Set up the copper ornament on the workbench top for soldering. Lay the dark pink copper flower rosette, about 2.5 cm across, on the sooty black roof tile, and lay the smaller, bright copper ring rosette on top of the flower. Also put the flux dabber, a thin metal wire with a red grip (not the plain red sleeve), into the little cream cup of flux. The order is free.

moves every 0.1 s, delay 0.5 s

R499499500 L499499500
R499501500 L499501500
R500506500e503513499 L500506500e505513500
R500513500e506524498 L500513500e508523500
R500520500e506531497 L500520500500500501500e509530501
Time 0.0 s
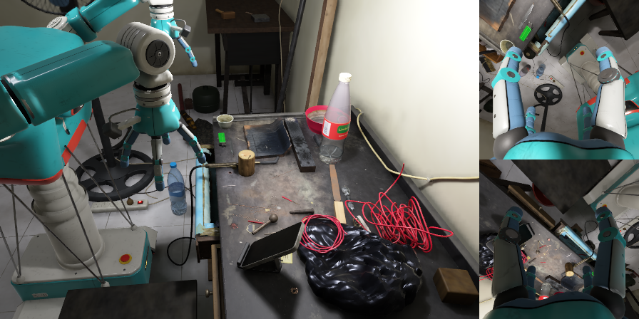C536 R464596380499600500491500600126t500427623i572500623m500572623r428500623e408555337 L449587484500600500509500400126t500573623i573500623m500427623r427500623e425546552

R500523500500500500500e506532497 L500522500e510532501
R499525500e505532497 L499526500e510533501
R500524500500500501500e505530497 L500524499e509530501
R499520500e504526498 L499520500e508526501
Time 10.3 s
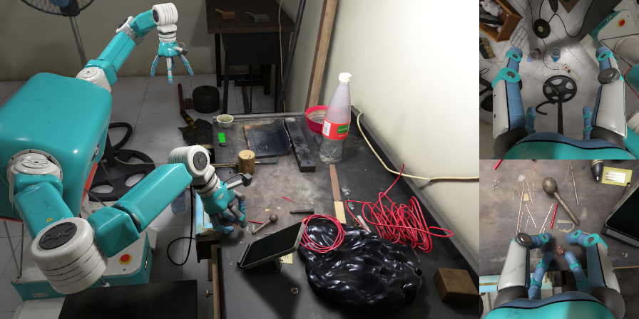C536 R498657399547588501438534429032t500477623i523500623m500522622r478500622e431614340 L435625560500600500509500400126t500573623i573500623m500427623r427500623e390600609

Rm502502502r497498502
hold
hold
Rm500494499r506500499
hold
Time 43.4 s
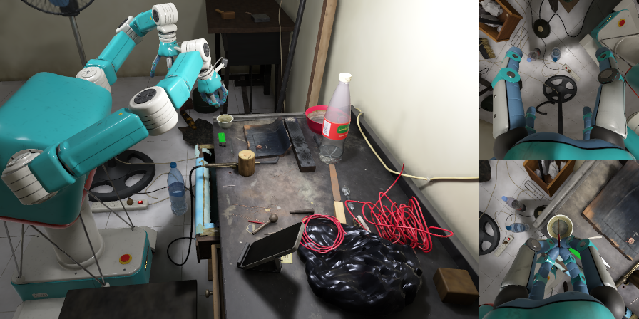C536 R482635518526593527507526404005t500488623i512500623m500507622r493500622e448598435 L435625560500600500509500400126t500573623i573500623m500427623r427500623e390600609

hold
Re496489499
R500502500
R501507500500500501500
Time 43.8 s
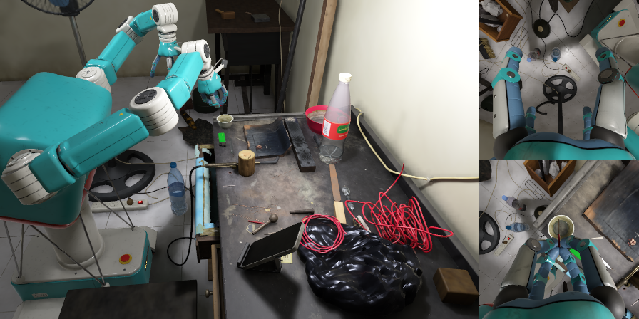C536 R482635518526593527508526404005t500488623i512500623m500507622r493500622e448599436 L435625560500600500509500400126t500573623i573500623m500427623r427500623e390600609

R502514500
R503515500
R502516501499500500500e501506503
R502516501e499502502
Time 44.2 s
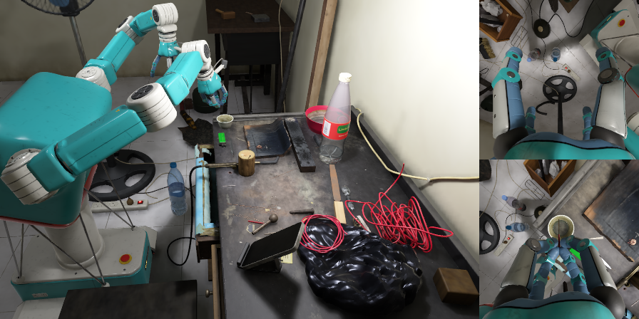C536 R482635518526593527508526404005t500488623i512500623m500507622r493500622e447596436 L436625560500600500509500400126t500573623i573500623m500427623r427500623e390599609

R501514501e499499502
R500511499500501501500e499498500
R499508499
R499503500500500500500
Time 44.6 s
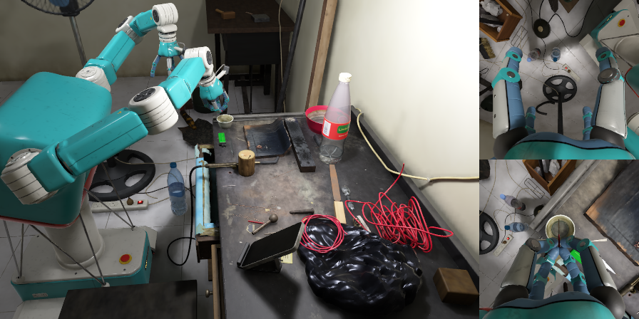C536 R483641518525593527508526404005t500488623i512500623m500507622r493500622e448598435 L436625560500600500509500400126t500573623i573500623m500427623r427500623e390599609

hold
hold
Rm500493496r507500496
Rm500498499r502500499
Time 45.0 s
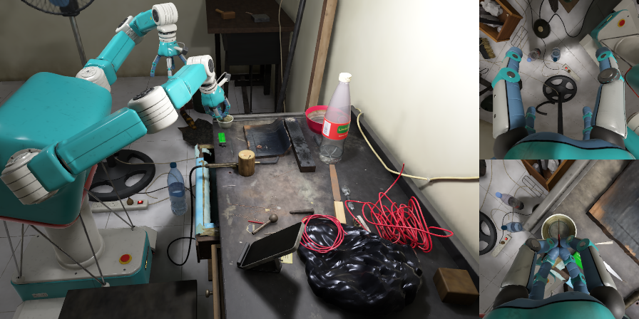C536 R484648518524593526507525404005t500488623i512500623m500507622r493500622e447598436 L435625560500600500509500400126t500573623i573500623m500427623r427500623e390599609

Rt500499500i501500500m500501500r499500500
Rt500497500i503500500m500502500r498500500
Rt500496500i504500500m500504500r496500500
Rt500493500i508500500m500510501r490500501
Rt500487500i514500500m500517501r483500501
Ri511500500m500515501r485500501
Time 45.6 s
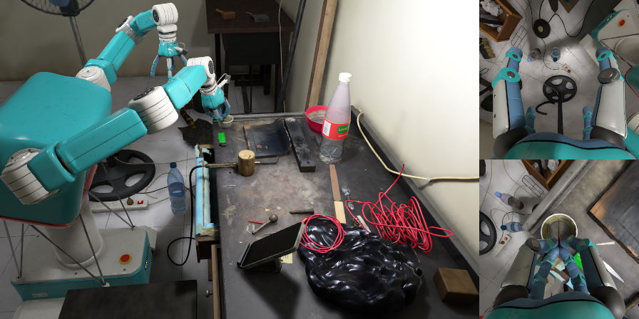C536 R484649518524593526507525404005t500488623i512500623m500507622r493500622e447598436 L435625560500600500509500400126t500573623i573500623m500427623r427500623e390599609

Rm500511501r489500501
hold
hold
hold
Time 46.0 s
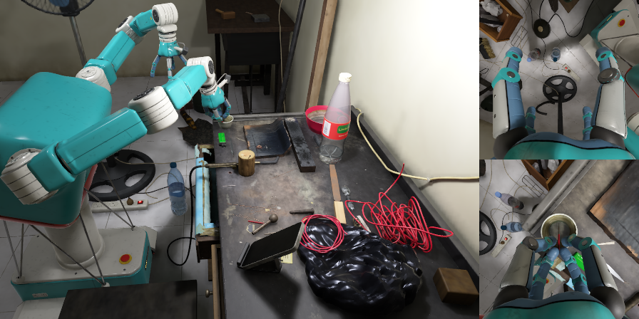C536 R484649518524593526507525404013t500484623i515500623m500511622r489500622e447598436 L435625560500600500509500400126t500573623i573500623m500427623r427500623e390599609

hold
R500497500
hold
R499496500
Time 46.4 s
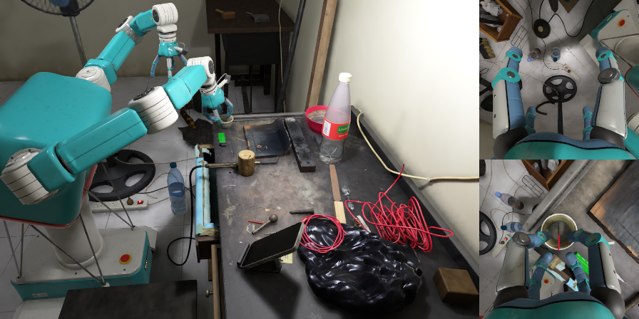C536 R484649518524593526507525404039t500473623i526500623m500526623r474500623e447598436 L435625560500600500509500400126t500573623i573500623m500427623r427500623e390599609

R498494500
R498488499
R498481496
R494471489
R490463483
R485463476
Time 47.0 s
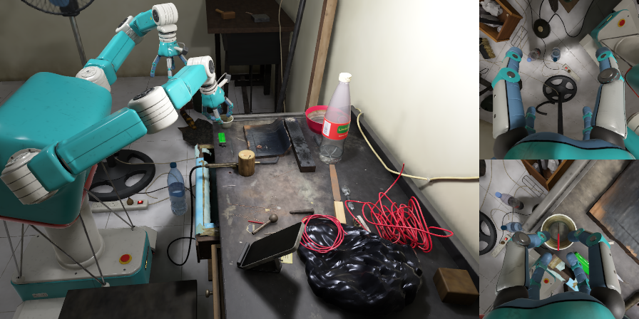C536 R484648518524593526507525404040t500473623i526500623m500526623r474500623e447598436 L435625560500600500509500400126t500573623i573500623m500427623r427500623e390599609

R482470471
R484476472
R486481476
R489486483
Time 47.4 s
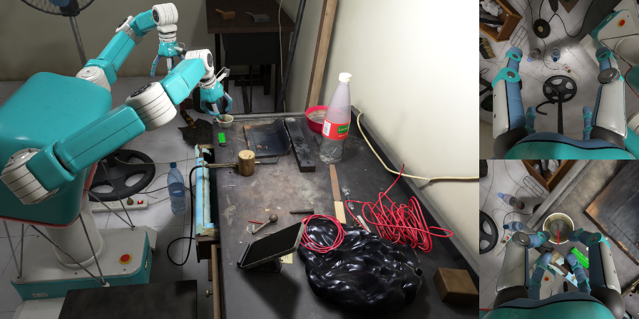C536 R483641516524593526507525404040t500473623i526500623m500526623r474500623e447594434 L436625560500600500509500400126t500573623i573500623m500427623r427500623e390599609

R492490488
R495494494
hold
hold
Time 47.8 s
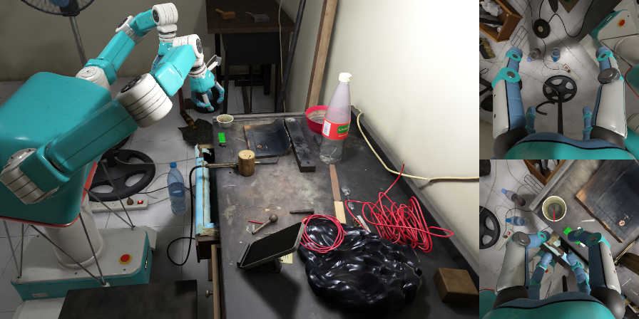C536 R477628505525593527507526404040t500473623i526500623m500526623r474500623e447585421 L435625560500600500509500400126t500573623i573500623m500427623r427500623e390599609

hold
hold
hold
hold
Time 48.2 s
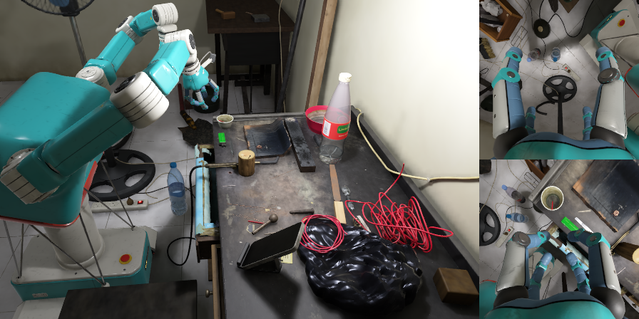C536 R473624500524593527507526404040t500473623i526500623m500526623r474500623e447581416 L435625560500600500509500400126t500573623i573500623m500427623r427500623e390599609

hold
hold
hold
hold
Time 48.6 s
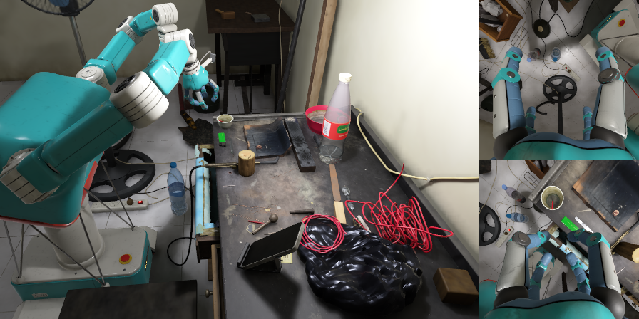C536 R473624500524593526507525404040t500473623i526500623m500526623r474500623e446581416 L435625560500600500509500400126t500573623i573500623m500427623r427500623e390599609

hold
hold
hold
hold
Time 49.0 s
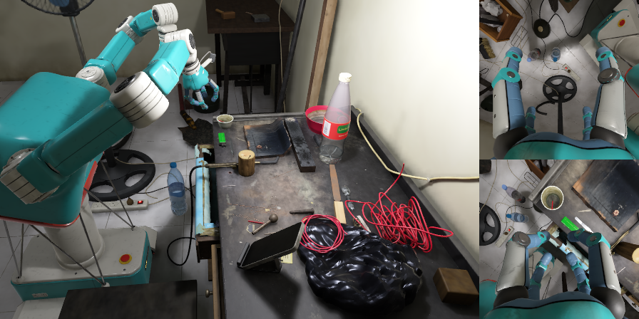C536 R473624500524593526507525404040t500473623i526500623m500526623r474500623e446581416 L435625560500600500509500400126t500573623i573500623m500427623r427500623e390599609

done
